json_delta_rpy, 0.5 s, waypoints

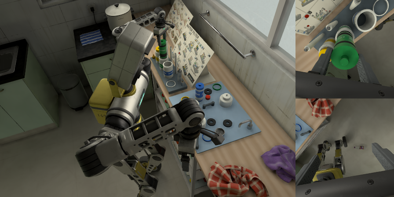R 368 -269 479, 0 0 -100, 0 -100 0, 110. L 56 645 270, 1 0 -100, -36 -93 0, 52. Base. Camera 412 -639 1158, -26 63 -74, 96 26 -12

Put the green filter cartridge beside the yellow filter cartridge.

{"right": {"position": {"x": -0.5, "y": 0.5, "z": -0.4}}, "left": {"position": {"x": -0.3, "y": 0.2, "z": -89.9}, "rotation": {"roll": 0.0, "pitch": -0.1, "yaw": -0.6}, "grip": 0.41}}
